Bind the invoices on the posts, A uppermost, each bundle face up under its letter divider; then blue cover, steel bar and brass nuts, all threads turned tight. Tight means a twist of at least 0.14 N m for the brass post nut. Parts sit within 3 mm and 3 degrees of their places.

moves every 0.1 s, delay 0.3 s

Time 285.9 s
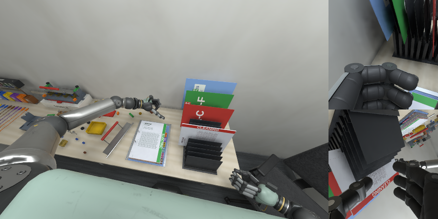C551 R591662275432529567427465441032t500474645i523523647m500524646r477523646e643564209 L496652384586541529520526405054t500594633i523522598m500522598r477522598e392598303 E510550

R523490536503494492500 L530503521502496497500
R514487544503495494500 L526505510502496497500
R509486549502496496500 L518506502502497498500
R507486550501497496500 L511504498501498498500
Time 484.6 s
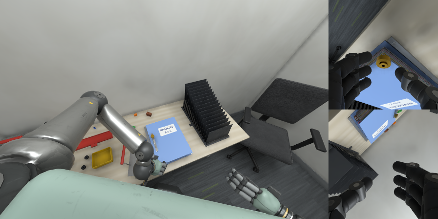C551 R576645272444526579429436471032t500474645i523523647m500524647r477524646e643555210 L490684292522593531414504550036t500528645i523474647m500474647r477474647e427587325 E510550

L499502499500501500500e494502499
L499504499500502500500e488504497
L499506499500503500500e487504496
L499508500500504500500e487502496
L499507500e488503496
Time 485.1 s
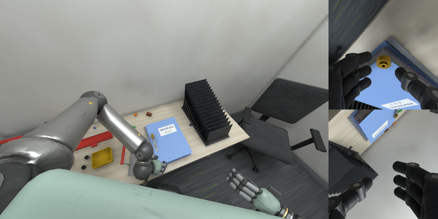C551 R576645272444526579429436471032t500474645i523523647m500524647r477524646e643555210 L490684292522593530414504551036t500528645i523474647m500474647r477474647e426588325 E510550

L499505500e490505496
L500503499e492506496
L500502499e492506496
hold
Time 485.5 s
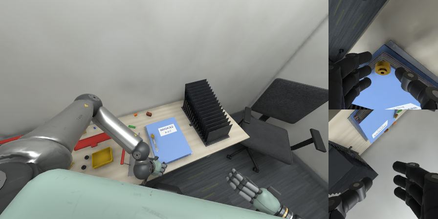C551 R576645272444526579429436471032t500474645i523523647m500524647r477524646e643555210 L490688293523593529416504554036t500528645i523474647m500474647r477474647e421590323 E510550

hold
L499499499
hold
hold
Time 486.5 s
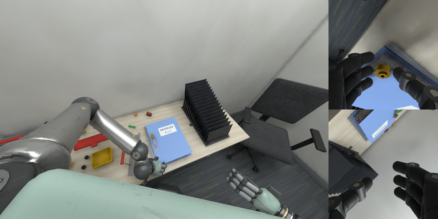C551 R576645272444526579429436471032t500474645i523523647m500524647r477524646e643555210 L490689293523593529416504554027t500523645i523479647m500478647r477478647e418592321 E510550

Lt500494498i500502499m500503499r500501500
Lt500492496i500503498m500505498r500502499
hold
L499499499t500492497i500503499m500507498r500504499
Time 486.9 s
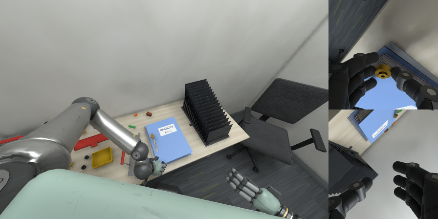C551 R576645272444526579429436471032t500474645i523523647m500524647r477524646e643555210 L490689293523593529416504554021t500520646i523485647m500481647r477483646e418592321 E510550

Lm500508498
hold
Lt500496499i500500501m500507498r500499500
hold
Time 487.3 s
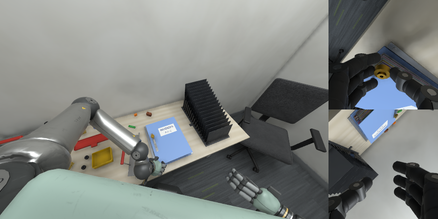C551 R576645272444526579429436471032t500474645i523523647m500524647r477524646e643555210 L490689293523593529416504554020t500518644i523488645m500480647r477486645e418592321 E510550

hold
Lt500498500i500499500m500506498r500498501
hold
hold
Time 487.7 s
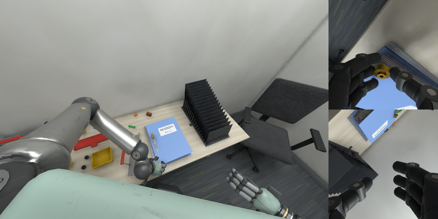C551 R576645272444526579429436471032t500474645i523523647m500524647r477524646e643555210 L490689293523593529416504554020t500518644i523488646m500480647r477486645e418592321 E510550

L499499499i500499500
L499497499
L501495500498500501500
L502493502497499502500
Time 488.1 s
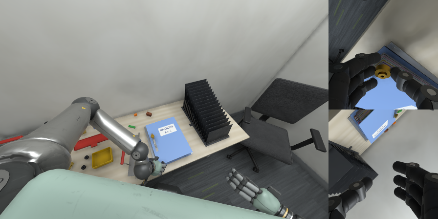C551 R576645272444526579429436471032t500474645i523523647m500524647r477524646e643555210 L490689293523593529416504554020t500519645i523487646m500481647r477485646e418592321 E510550

L503492505495497503500
L504492507493495504500
L505493510491492505500
L506494512490489505500
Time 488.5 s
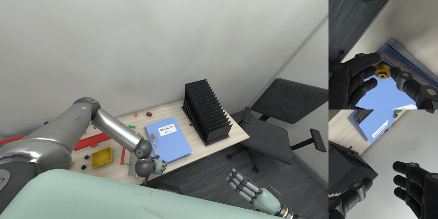C551 R576645272444526579429436471032t500474645i523523647m500524647r477524646e643555210 L491687293521594526416504553020t500519645i523487646m500481647r477485646e419592321 E510550

L506495512490488505500
L506496511489488504500
L507497510489488504500
L507497509490488503500
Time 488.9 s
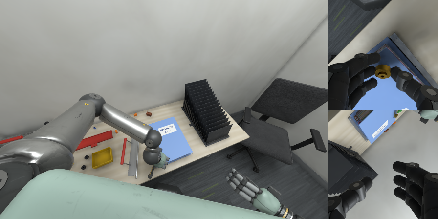C551 R576645272444526579429436471032t500474645i523523647m500524647r477524646e643555210 L494684298512598515409505541020t500519645i523487646m500481647r477485646e425590324 E510550

L506498508490488502500
L506499508489487501500
L506499508490487501500
L506499507491488502500
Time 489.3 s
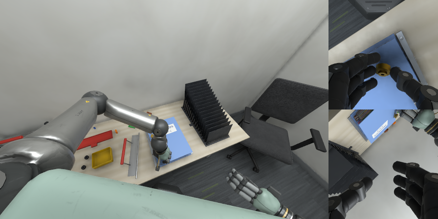C551 R576645272444526579429436471032t500474645i523523647m500524647r477524646e643555210 L497683302505600500403505523020t500519645i523487646m500481647r477485646e429587325 E510550

L504499505493491501500e505496502
L502499503495495500500e504492503
L501499501498497500500
hold
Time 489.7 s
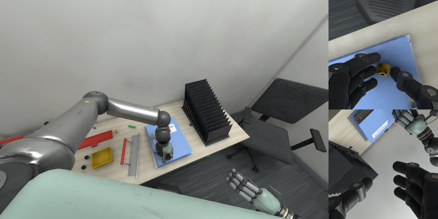C551 R576645272444526579429436471032t500474645i523523647m500524647r477524646e643555210 L500682305504599486400504503020t500519645i523487646m500481647r477485646e429588325 E510550

L499499499500500500500
hold
hold
L499500500
Lt500496499r500502501
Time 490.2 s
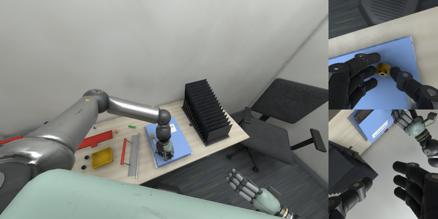C551 R576646272444526579429436471032t500474645i523523647m500524647r477524646e643555210 L500682306504598483400504499020t500519645i523487646m500481647r477485646e430586326 E510550

Lr500506498
hold
Lr500506498
Lr500505498
Lr500505498
Lr500505498
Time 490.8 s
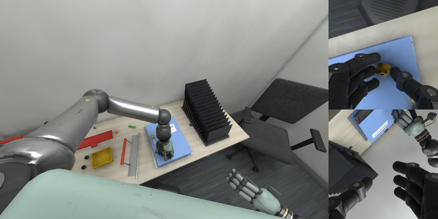C551 R576645272444526579429436471032t500474645i523523647m500524647r477524646e643555210 L500683306504598483400504500020t500519645i523487646m500481647r477489645e430586326 E510550

Lr500505498
Lr500505497
hold
hold
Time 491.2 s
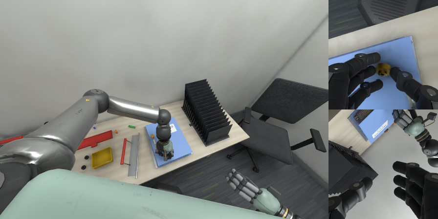C551 R576646272444526579429436471032t500474645i523523647m500524647r477524646e643555210 L500683306504598483400504500020t500519645i523487646m500481647r477495643e430586326 E510550

L499499500498499500500
L500500501497497499500
L501500502494495499500
L501500502492493499500
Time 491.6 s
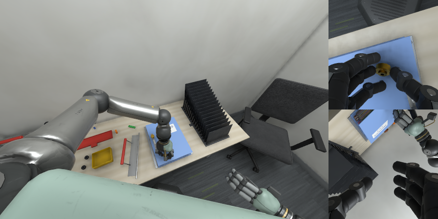C551 R576645272444526579429436471032t500474645i523523647m500524647r477524646e643555210 L500683306504598482400504499020t500519645i523487646m500481647r477499640e430586326 E510550

L502500504491491498500
L503501504490490498500
L503501503490491498500
L503501503490491498500
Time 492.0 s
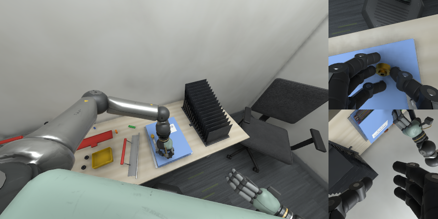C551 R576646272444526579429436471032t500474645i523523647m500524647r477524646e643555210 L501683307507596473401505490020t500519645i523487646m500481647r477499640e429587325 E510550

L502501503490491498500
L502501504490491498500
L502500504490491497500
L502501503490492496500
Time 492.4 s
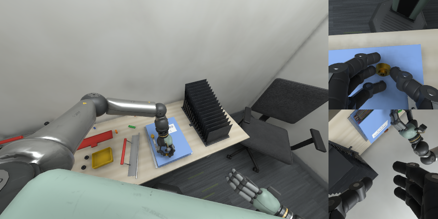C551 R576645272444526579429436471032t500474645i523523647m500524647r477524646e643555210 L503683308515590460403505475020t500519645i523487646m500481647r477499640e427589324 E510550

L503501504490492496500
L503501504490492496500
L503501503490492495500
L502501503490492495500
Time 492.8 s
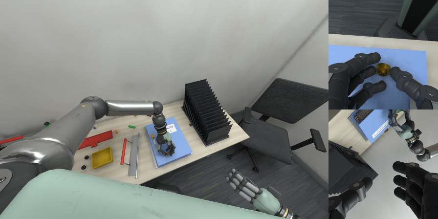C551 R576645272444526579429436471032t500474645i523523647m500524647r477524646e643555210 L505684310525582449407505462020t500519645i523487646m500481647r477499640e425592323 E510550

L502502503490493495500
L502501502491493496500
L502500501494495497500
L501500501496497498500
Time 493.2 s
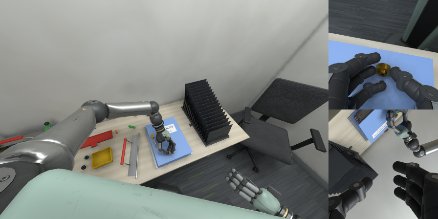C551 R576645272444526579429436471032t500474645i523523647m500524647r477524646e643555210 L507684312537572440413504451020t500519645i523487646m500481647r477499640e425596321 E510550

L500500500498498499500
hold
hold
hold
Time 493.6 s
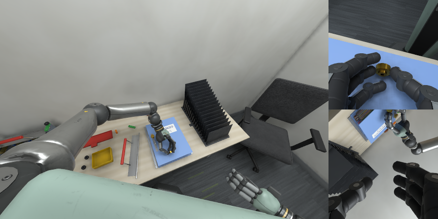C551 R576645272444526579429436471032t500474645i523523647m500524647r477524646e643555209 L508684313543564437417502445020t500519645i523487646m500481647r477499640e426599319 E510550

Lr500505497
hold
Lr500505497
Lr500505497
Lr500505497
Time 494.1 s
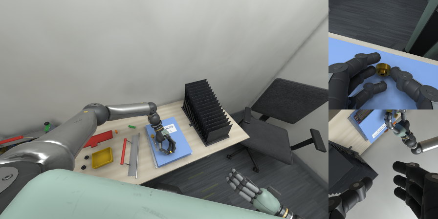C551 R576645272444526579429436471032t500474645i523523647m500524647r477524646e643555210 L508684313544564437417502444020t500519645i523487646m500481647r477501639e425599319 E510550

Lr500505497
Lr500505497
Lr500504497
hold
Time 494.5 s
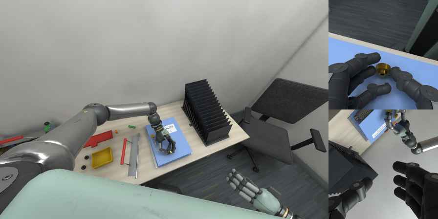C551 R576645272444526579429436471032t500474645i523523647m500524647r477524646e643555210 L508684313544564437417502444020t500519645i523487646m500481647r477507635e425599319 E510550

hold
Lr500503497
Lr500504496
Lr500504496
Lr500504496
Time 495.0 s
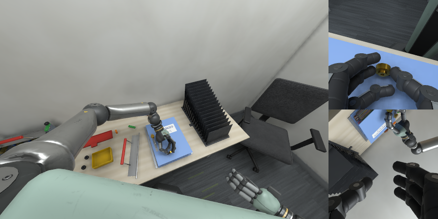C551 R576645272444526579429436471032t500474645i523523647m500524647r477524646e643555210 L508684313544564437417502444020t500519645i523487646m500481647r477512632e425599319 E510550

Lr500504496
Lr500504496
Lr500503496
hold
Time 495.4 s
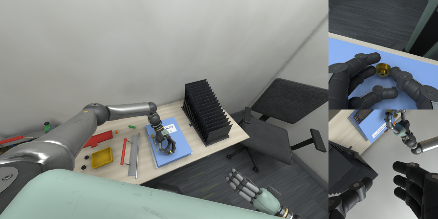C551 R576645272444526579429436471032t500474645i523523647m500524647r477524646e643555210 L508684313544564437417502444020t500519645i523487646m500481647r477516627e425599319 E510550

hold
Lr500500498
Lr500501498
Lr500501498
Lr500501497
hold
Lr500501498
Lr500501498
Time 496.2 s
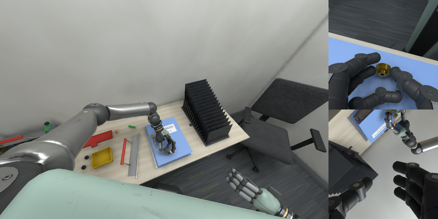C551 R576645272444526579429436471032t500474645i523523647m500524647r477524646e643555210 L508684313544564437417502444020t500519645i523487646m500481647r477521620e425599319 E510550

hold
hold
Lr500500498
hold
Lr500500498
Lr500501498
Lr500501498
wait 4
L499502499
L499505499
L499506499
L499507500
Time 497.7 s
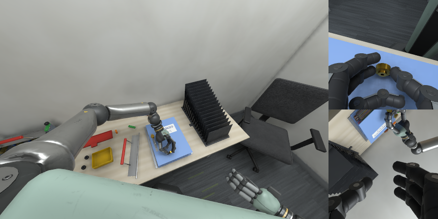C551 R576645272444526579429436471032t500474645i523523647m500524647r477524646e643555210 L508685313544564437417502444020t500519645i523487646m500481647r477523614e425599319 E510550

L499505500
L499503499
L499501499r500500498
hold
